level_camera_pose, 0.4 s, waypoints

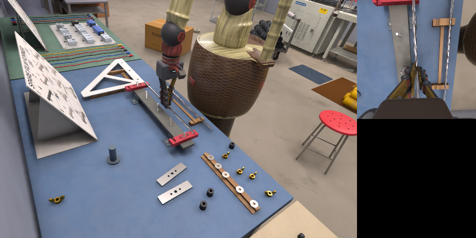R 10 531 767, 0 100 0, 83 0 55, 7. Base. Camera 605, 7 63 78, 99 -11 0
R502633442500600500583500555007 B500500500

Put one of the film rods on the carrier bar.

R502634442500600500583500555000 B500501500
